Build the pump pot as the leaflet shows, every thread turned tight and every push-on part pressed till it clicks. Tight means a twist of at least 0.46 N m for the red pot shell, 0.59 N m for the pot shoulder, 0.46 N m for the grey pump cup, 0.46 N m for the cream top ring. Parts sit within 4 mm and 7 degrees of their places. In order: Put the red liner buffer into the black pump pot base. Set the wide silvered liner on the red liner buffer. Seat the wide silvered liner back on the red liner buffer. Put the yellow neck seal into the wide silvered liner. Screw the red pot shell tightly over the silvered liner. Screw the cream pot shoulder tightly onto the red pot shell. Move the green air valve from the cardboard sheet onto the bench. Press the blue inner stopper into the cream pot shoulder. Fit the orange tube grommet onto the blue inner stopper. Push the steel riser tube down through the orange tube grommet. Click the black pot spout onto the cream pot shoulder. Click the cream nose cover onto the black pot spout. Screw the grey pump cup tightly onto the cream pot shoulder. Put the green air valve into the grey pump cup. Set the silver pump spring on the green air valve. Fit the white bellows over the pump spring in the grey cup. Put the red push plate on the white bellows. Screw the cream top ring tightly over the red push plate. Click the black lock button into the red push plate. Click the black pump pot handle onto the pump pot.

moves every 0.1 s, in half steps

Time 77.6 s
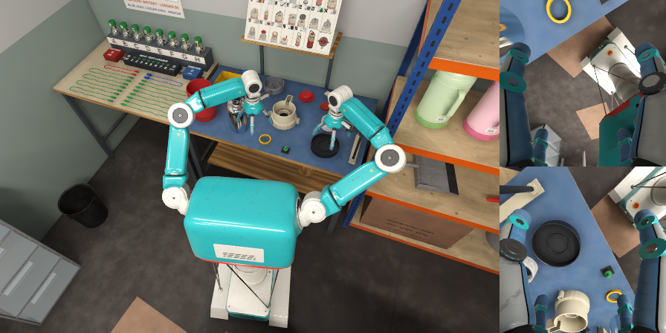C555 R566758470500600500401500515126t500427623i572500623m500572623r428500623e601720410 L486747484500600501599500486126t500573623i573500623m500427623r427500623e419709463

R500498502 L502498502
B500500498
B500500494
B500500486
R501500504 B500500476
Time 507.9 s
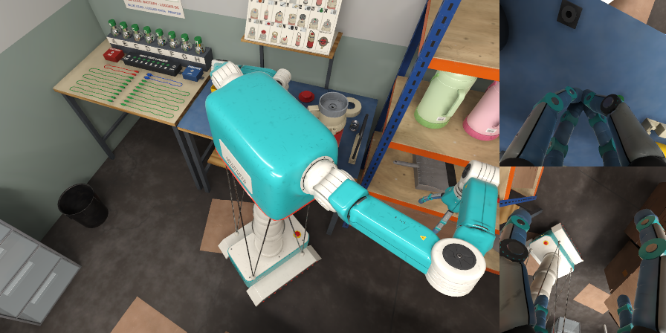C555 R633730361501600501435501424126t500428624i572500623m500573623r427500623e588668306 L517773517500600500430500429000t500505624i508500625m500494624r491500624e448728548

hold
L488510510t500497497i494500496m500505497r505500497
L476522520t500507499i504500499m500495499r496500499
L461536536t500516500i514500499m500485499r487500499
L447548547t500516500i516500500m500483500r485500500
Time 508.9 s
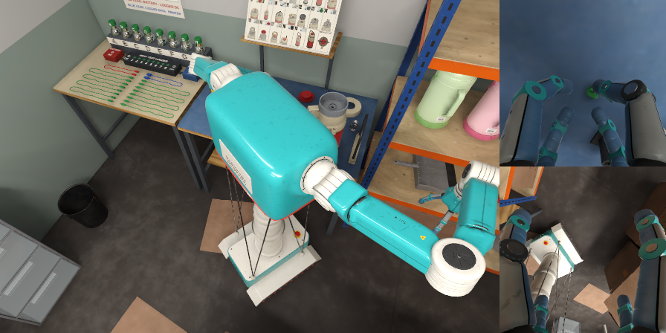C555 R633730361501600501435501424126t500428624i572500623m500573623r427500623e588668306 L496791536500600500430500429033t500523623i523500623m500477623r476500623e425717546

L464534532
L478522518
L490510508
hold
hold
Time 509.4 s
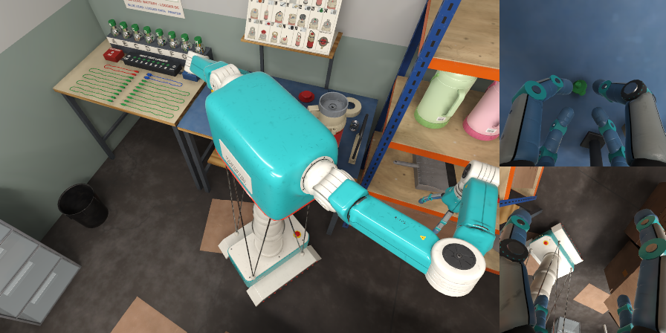C555 R633730361501600501435501424126t500428624i572500623m500573623r427500623e587668306 L491796540500600500430500429033t500523623i523500623m500476623r476500623e422715545

L497504504500498500500t500499500i499500500m500501500r501500500
L497514516500488500500t500497499i497500499m500503499r503500499
L497526530500478502500t500494498i492500497m500509497r508500497
L498530534500474502500t500498499i498500499m500502499r502500499
L499530536500474500500t500496498i495500498m500505498r505500498
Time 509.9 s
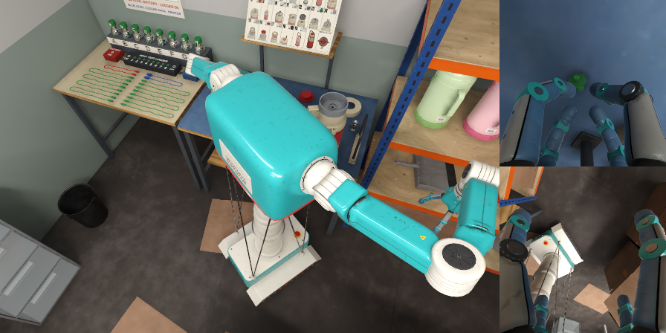C555 R633730361501600501435501424126t500428624i572500623m500573623r427500623e587668306 L491800545499600500440500420024t500519622i519500621m500482622r481500621e423717544

L497528536500474498500t500501501i501500501m500499501r499500501
L498526532500478500500t500497499i496500499m500504499r504500499
L498518520500486500500t500495498i492500497m500508497r508500497
L499508508t500502501i503500501m500497501r498500501
hold
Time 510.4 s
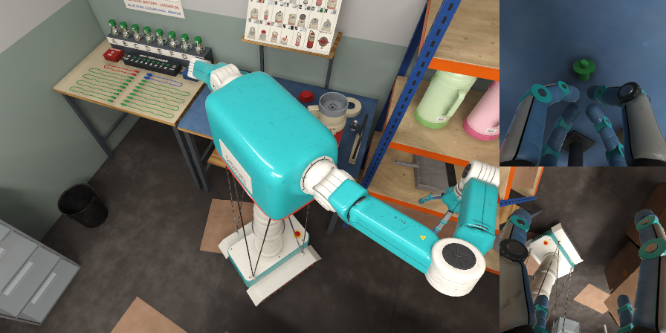C555 R633730361501600501435501424126t500428624i572500623m500573623r427500623e587668306 L491805551500600500454500411016t500516621i514500620m500486620r486500620e424721543

Li507500503m500493503r494500503
hold
L498506502i501500501
L498508502
L498510502r499500500
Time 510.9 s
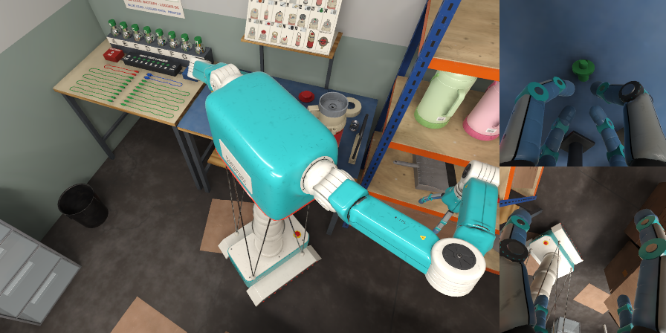C555 R633730361501600501435501424126t500428624i572500623m500573623r427500623e587668306 L490805551500600500454500411028t500521623i521500623m500479623r480500623e424721543

L498510502
L498510500
L500512500
L500512502
L498510502
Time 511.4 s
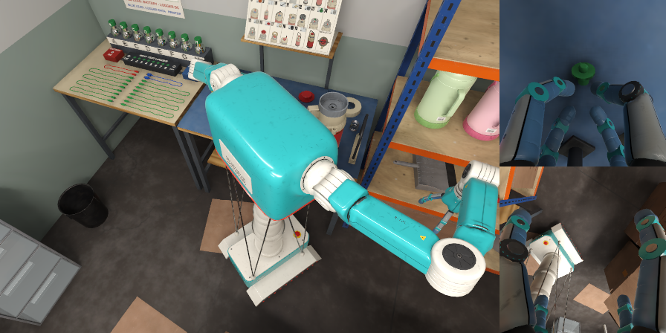C555 R633730361501600501435501424126t500428624i572500623m500573623r427500623e587668306 L490807551500600500454500411028t500521623i521500623m500479623r479500623e425722542

L498510502
L498510502
L498510502
L498512502
L498512502
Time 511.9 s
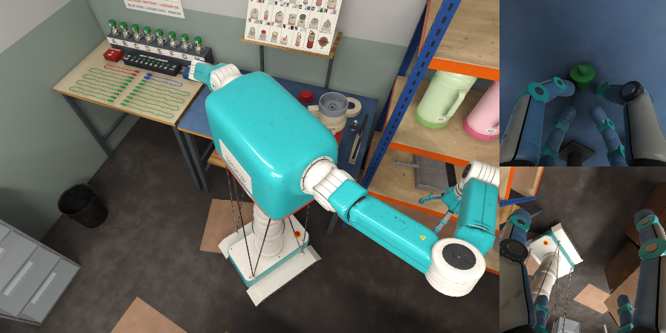C555 R633730361501600501435501424126t500428624i572500623m500573623r427500623e587668306 L490809551500600500454500411028t500521623i521500623m500479623r479500623e425723542

L500512502
L500514502
L500516502
L498514502
L498510502
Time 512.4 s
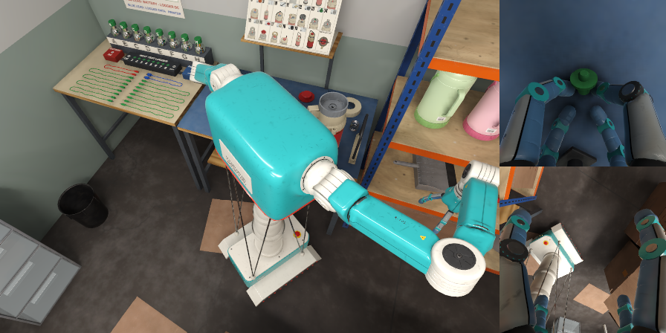C555 R633730361501600501435501424126t500428624i572500623m500573623r427500623e587668306 L490812551500600500454500411027t500521623i520500623m500480623r479500623e426725541

R499500504 L498502502
hold
R499500506
hold
hold
hold
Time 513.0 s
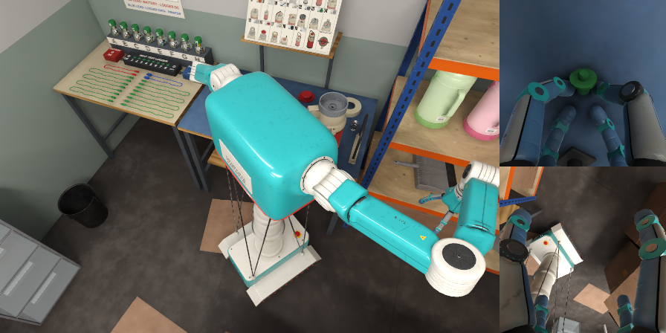C555 R633730361501600501435501424126t500428624i572500623m500573623r427500623e587668306 L490812551500600500454500411028t500521623i521500623m500479623r479500623e426725542

L498500502t500499500i498500500m500502500r501500500
L498494500t500496498i493500497m500507497r506500497
L498492498t500498500i498500500m500502500r502500500
L499494496t500498499i496500499m500503499r503500499
L501498496t500496498i493500497m500506497r506500498
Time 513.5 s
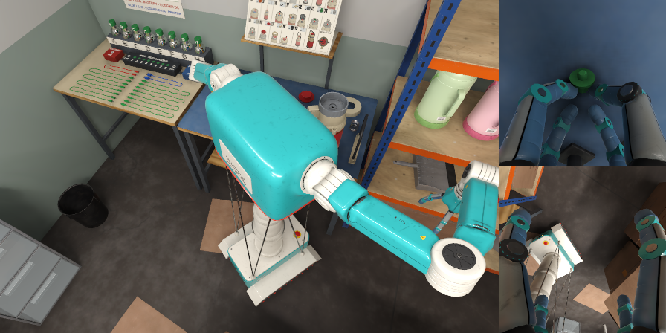C555 R633730361501600501435501424126t500428624i572500623m500573623r427500623e587668306 L490810550500600500454500411021t500518622i516500622m500483622r483500622e425724542

L501500494t500501501i502500501m500499501r499500501
L501500492
L501500492
L501500494
L501502494
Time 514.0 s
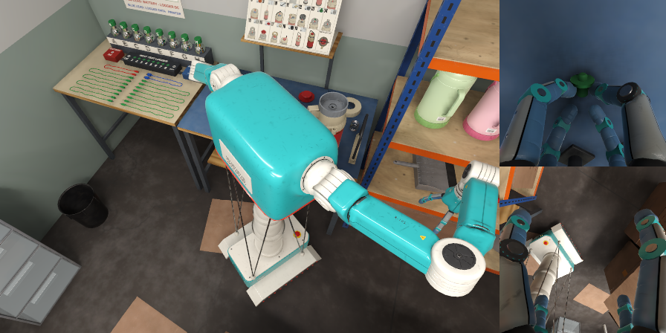C555 R633730361501600501435501424126t500428624i572500623m500573623r427500623e587668306 L491809548500600500454500411023t500519623i518500623m500482623r482500623e425724542

L501502492m500499500
L501502492
L501502494
L499502494
L501502494
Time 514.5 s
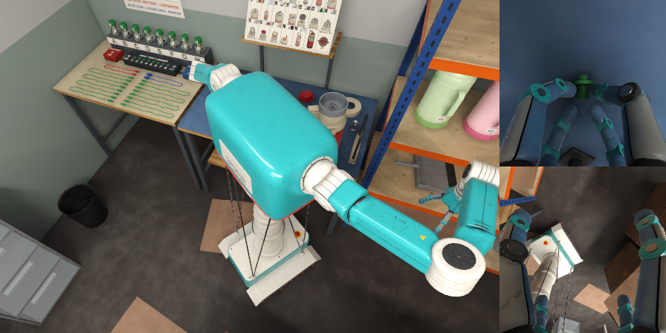C555 R633730361501600501435501424126t500428624i572500623m500573623r427500623e587668306 L492809545500600500454500411024t500519623i519500623m500481623r482500623e425724542

L501504496
L500502498
Lt500502500i502500500m500498500r498500500
L498498502
L498494502
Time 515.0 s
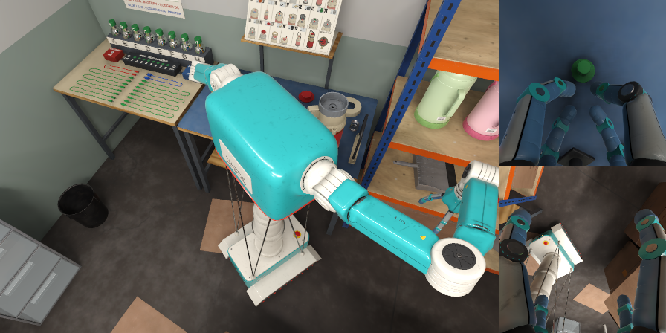C555 R633730361501600501435501424126t500428624i572500623m500573623r427500623e587668306 L492808545500600500454500411027t500520623i520500623m500480623r480500623e425724542

L498488502
L498484502
L498480502
L498478502
L500486502
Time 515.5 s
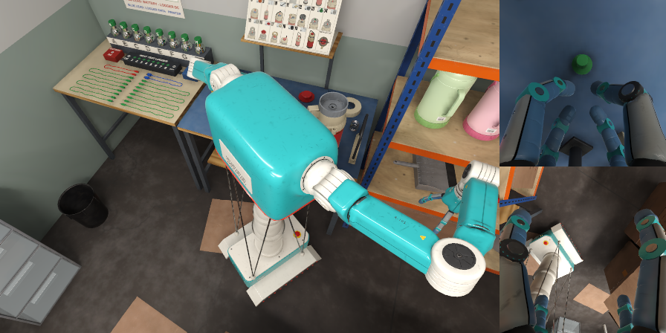C555 R633730361501600501435501424126t500428624i572500623m500573623r427500623e587668306 L492802545500600500454500411028t500521623i520500623m500480623r480500623e424721543

hold
hold
hold
L499506494509502504500t500499500i499500500m500501500r501500500
L503508484521502508500
L506506481525500507500
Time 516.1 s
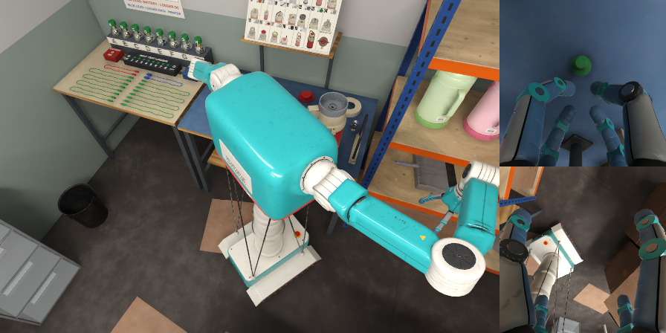C555 R633730361501600501435501424126t500428624i572500623m500573623r427500623e587668306 L493802543497600508453506412027t500520623i520500623m500480623r480500623e425722543

L506506481525500507500
L505508483525502507500
L505508483527502507500
L504508480527500509500
L506508481525500509500e543544487
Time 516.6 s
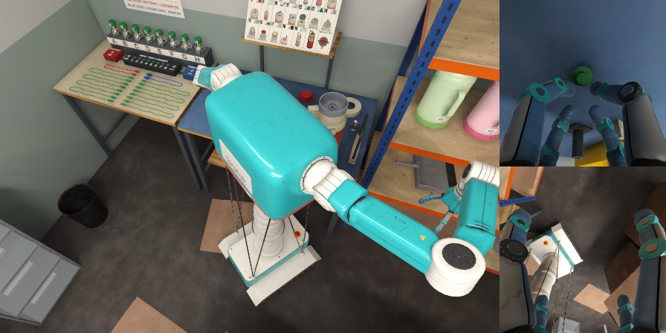C555 R633730361501600501435501424126t500428624i572500623m500573623r427500623e587668306 L494804538490594532452524416026t500520623i520500623m500480623r481500623e430731539

L506508481525502509500e560526507
L504510480525502509500e585504534
L503510482525500509500e602494541
L500508488523500506500e599500526
L499506494513500504500e565508510
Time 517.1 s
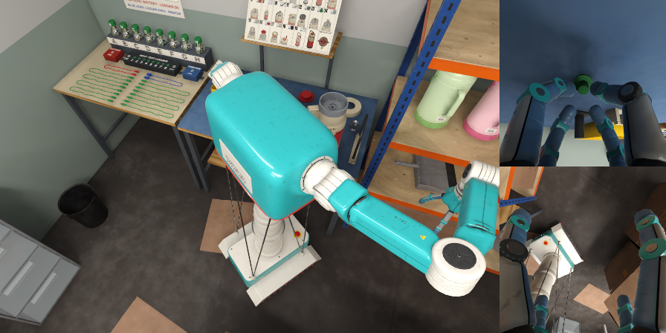C555 R634730361501600501435501424126t500428624i572500623m500573623r427500623e587667306 L496805533485583554448540424026t500520623i520500623m500480623r481500623e449731546

L496504499
hold
hold
hold
L498508502
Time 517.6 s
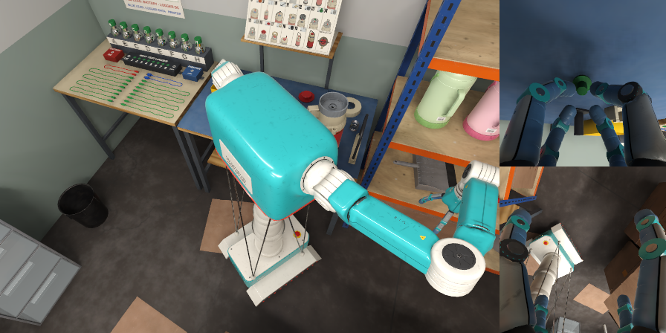C555 R633730361501600501435501424126t500428624i572500623m500573623r427500623e587668306 L496805533484582555448540425026t500520623i520500623m500480623r481500623e451731547

L497512504e523508496
L497514506e528504501
L499512508e526504501
L497512508e524504500
L497512508e524502500
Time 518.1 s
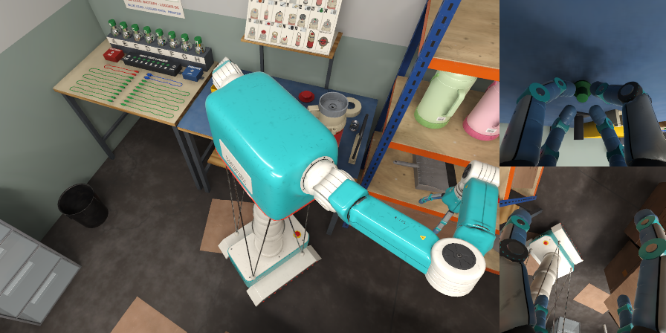C555 R633730361501600501435501424126t500428624i572500623m500573623r427500623e587668306 L496808534484582555448540425026t500520623i520500623m500480623r481500623e454730548

L497512508e522504500
L497510508e522504500
L495510505e522504500
L497510506e524502500
L497508506e525502498
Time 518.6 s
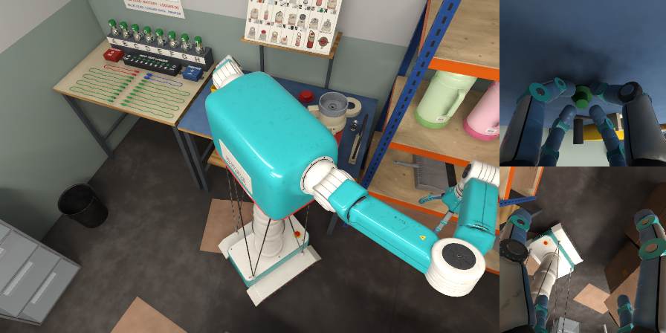C555 R633730361501600501435501424126t500428624i572500623m500573623r427500623e587668306 L495810536484582555448541425026t500520623i520500623m500480623r481500623e456728550

L497508506e525504498
Le521506498
R499500504 L498502502
hold
hold
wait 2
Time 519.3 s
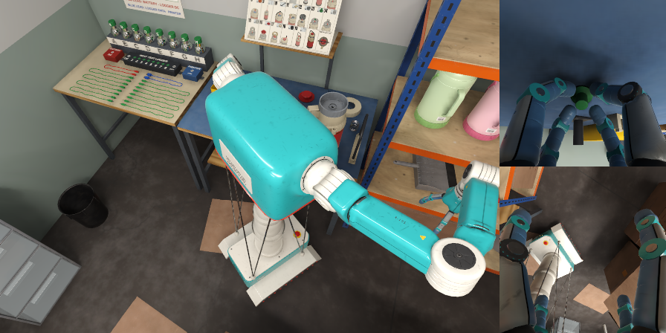C555 R634730361501600501435501424126t500428624i572500623m500573623r427500623e587667306 L495810536484582555448540425026t500520623i519500623m500480623r481500623e458727551

hold
Lt500499500i499500500m500501500
Lt500495500i495500500m500505500r504500500
hold
Lt500495500i494500500m500505500r505500500
Lt500495500i494500500m500505500r505500500
Lt500495500i494500500m500505500r505500500
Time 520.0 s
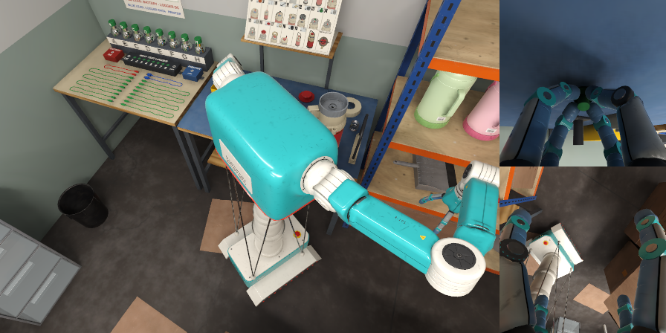C555 R634730361501600501435501424126t500428624i572500623m500573623r427500623e587667306 L495810536484582555448540425012t500512623i513500624m500487623r486500623e458727551

Lt500495500i494500500m500505500r505500500
Lt500499500i498500499m500502500r501500500
Lt500496497i494500496m500507496r506500497
Lt500495497i493500496m500508495r507500496
Lt500495497
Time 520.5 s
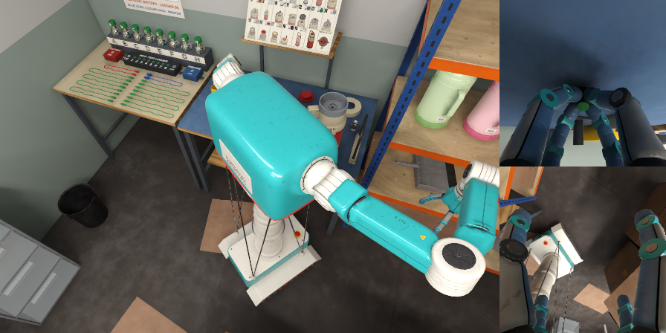C555 R634730361501600501435501424126t500428624i572500623m500573623r427500623e587667306 L495810536484582555448540425008t500511623i510500623m500489623r488500623e458727551

hold
Lm500506497
hold
hold
L498492502
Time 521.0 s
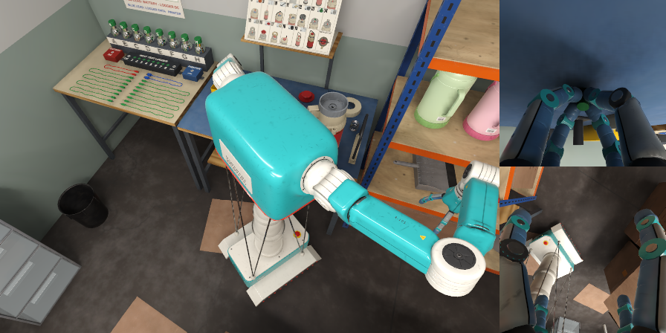C555 R634730361501600501435501424126t500428624i572500623m500573623r427500623e587667306 L495810536484582555448540425008t500510623i510500623m500489623r488500623e458727551

L498480502496498499500
L500476502487498496500
L500480502477500494500
L497482504471500491500
L497484504469500490500
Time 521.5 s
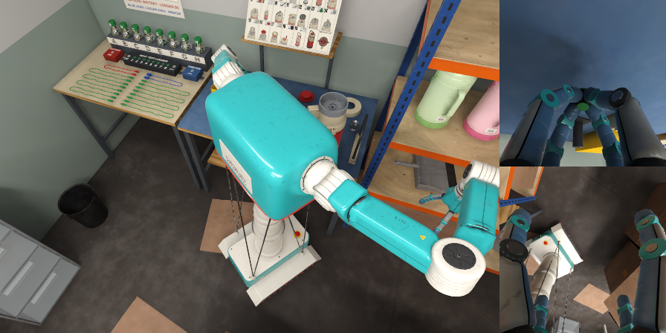C555 R634730361501600501435501424126t500428624i572500623m500573623r427500623e587667306 L495803536489591540450529418008t500510623i510500623m500489623r488500623e452718555

L497486504467500490500
L497486504467498490500
L497486504467498492500
L497486504467500492500
L497486506469500490500
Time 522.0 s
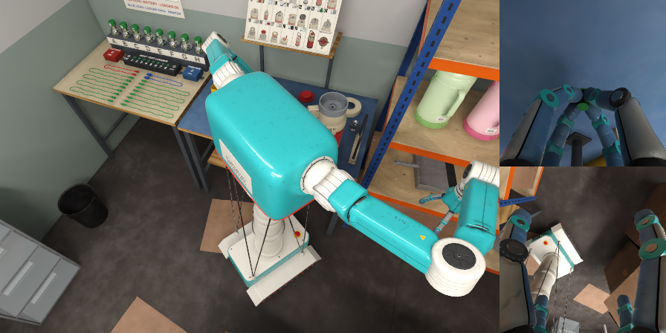C555 R634730361501600501435501424126t500428624i572500623m500573623r427500623e587667306 L495799536497599510452507413008t500510623i510500623m500489623r488500623e444704558

L497488504473500491500
L500494502483500495500
hold
hold
Li495500498m499506497
L500500502
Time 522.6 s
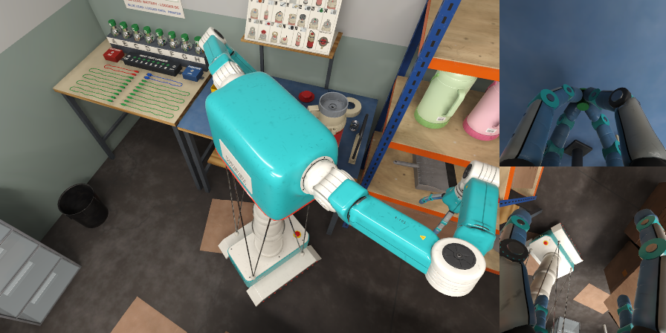C555 R634730361501600501435501424126t500428624i572500623m500573623r427500623e587667306 L495797536500600500452500412008t500510623i510500623m500489623r488500623e441699558

L512482492
L530458483
L545434474
L557418466
L564410461500502500500
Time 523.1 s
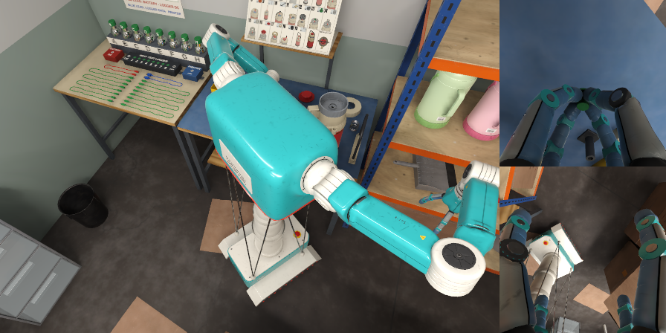C555 R634730361501600501435501424126t500428624i572500623m500573623r427500623e587667306 L507781528500600500452500412008t500510623i510500623m500489623r488500623e446695560

L564408461
L564408461500504500500
L566408461
L568408462500504502500
L570408462
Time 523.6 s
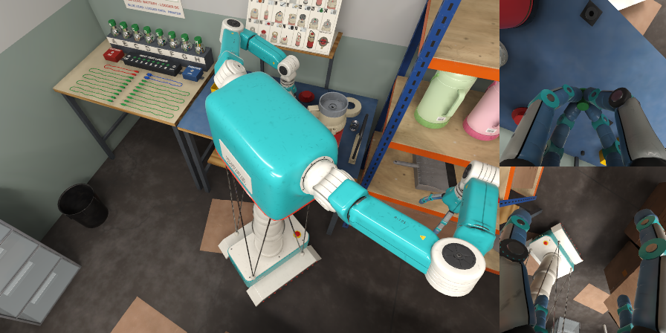C555 R634730361501600501435501424126t500428624i572500623m500573623r427500623e587667306 L526754517500600501449500414008t500510623i510500623m500489623r488500623e463692562

L572410464498504500500
L574410465498504500500
L576412465500506500500
L580418464500508500500e628462468
L588428461500508500500
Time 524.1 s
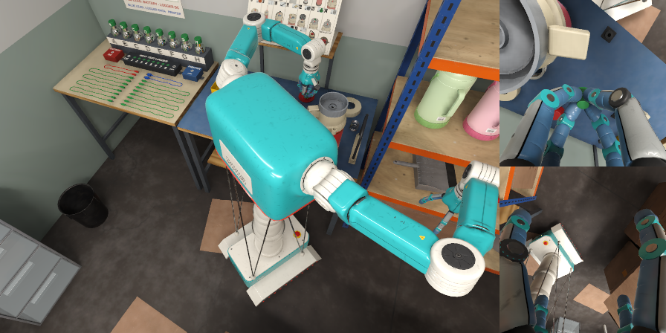C555 R633730361501600501435501424126t500428624i572500623m500573623r427500623e587668306 L547730506500600500444500417008t500510623i510500624m500489623r488500623e488685559

L595438460500510498500
L599464459500514498500
L593492460500516500500
L566518471498516500500
L537532484498512498500
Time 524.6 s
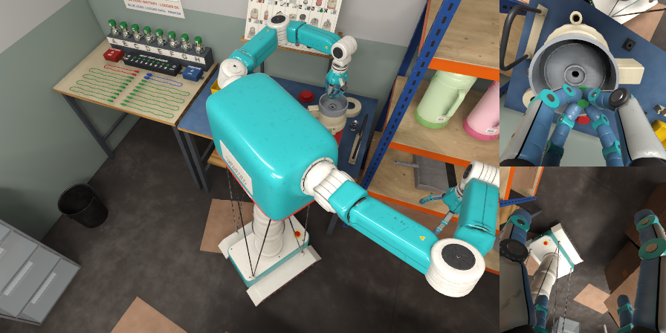C555 R634730361501600501435501424126t500428624i572500623m500573623r427500623e587668306 L570726496499600500434499425008t500510623i510500624m500489623r488500623e512682547

L513526496
hold
L498502502500500498500
hold
hold
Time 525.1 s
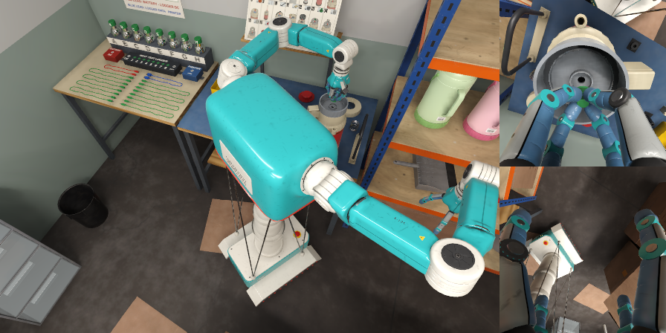C555 R634730361501600501435501424126t500428624i572500623m500573623r427500623e587668306 L571728495500600500433500426008t500510623i510500624m500489623r488500623e514683546

L497506504
L497510504
L498512502
L498512502
L498512502
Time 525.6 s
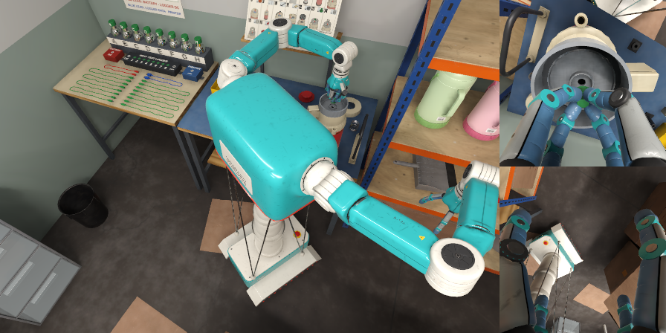C555 R634730361501600501435501424126t500428624i572500623m500573623r427500623e587668306 L571730495500600500433500426008t500510623i510500624m500489623r488500623e514685546

L500512502
L499512504
L497512504
L498512502
L498512502
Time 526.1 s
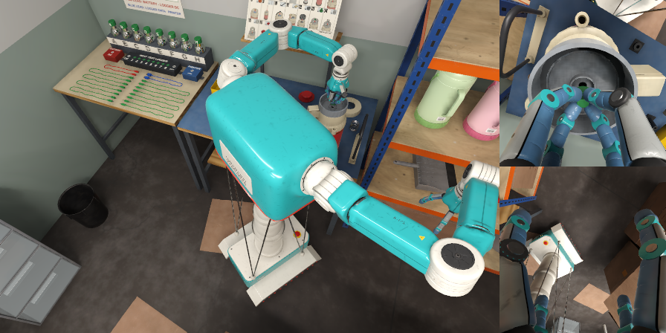C555 R634730361501600501435501424126t500428624i572500623m500573623r427500623e587668306 L571733495500600500433500426008t500510623i510500624m500489623r488500623e514686546

L498512502
L498512502
L498512502
L498510502
L498510502
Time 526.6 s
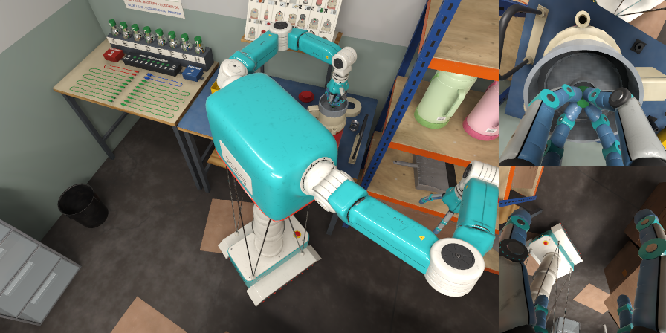C555 R634730361501600501435501424126t500428624i572500623m500573623r427500623e587668306 L572736495500600500433500426008t500510623i510500624m500489623r488500623e514688546

L498510502i495501497m499506497r507501497
L496508501
L496508501
L498508502
L498508502
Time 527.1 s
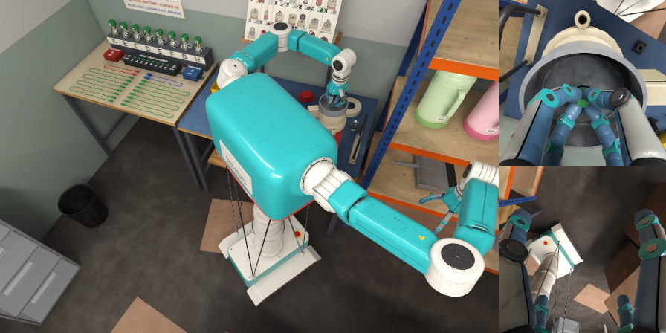C555 R634730361501600501435501424126t500428624i572500623m500573623r427500623e587668306 L572738495500600500433500426008t500510623i510500623m500489623r489500623e514689546

L498508502
L498510502
L497512504
R499500504 L498502502
L498500502
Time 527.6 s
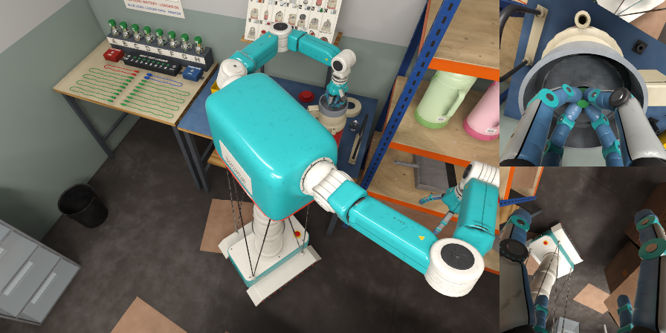C555 R634730361501600501435501424126t500428624i572500623m500573623r427500623e587668306 L572738495500600500433500426007t500510623i510500623m500489622r489500623e514689546

hold
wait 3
Li496501498m499504498r505501497
Lt500499499i499500499m500502499r502500499
L497502504t500501500i501500500m500499500r499500500
Lt500502500i502500500m500498500r498500500
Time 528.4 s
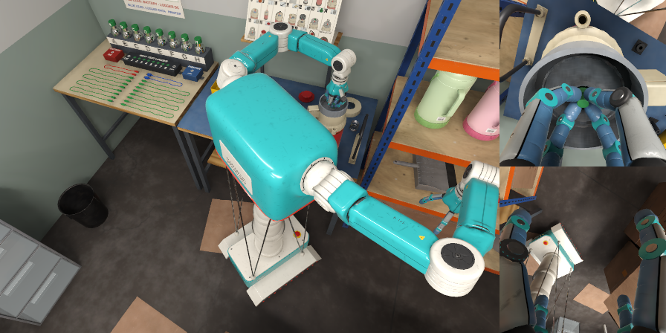C555 R634730361501600501435501424126t500428624i572500623m500573623r427500623e587668306 L572738496500600500433500426010t500511623i511500623m500488623r488500623e514689546

Lt500503500i503500500m500497500r497500500
Lt500504500i504500500m500496500r496500500
Lt500507500i507500500m500494500r494500500
hold
hold
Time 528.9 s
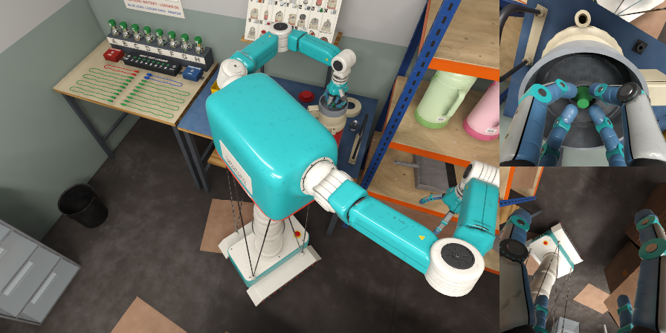C555 R634730361501600501435501424126t500428624i572500623m500573623r427500623e587668306 L572738496500600500433500426023t500519623i518500623m500482622r482500623e513689546

Lm500498500
hold
L496500501
L496498501
L498498502
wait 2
